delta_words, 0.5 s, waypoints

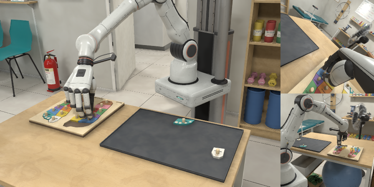R -232 539 1042, 1 100 -8, -18 -8 -98, 13, tips 21 49 177, 34 84 178, 9 84 177, -14 57 94, -30 56 84. Camera 588, -2 40 91, 100 4 0

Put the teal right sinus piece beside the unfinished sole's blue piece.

R right 65 up 30 near 8 tipaway 1 cw 2 open 3t500498499i500501500m500502500r500500499l500500500
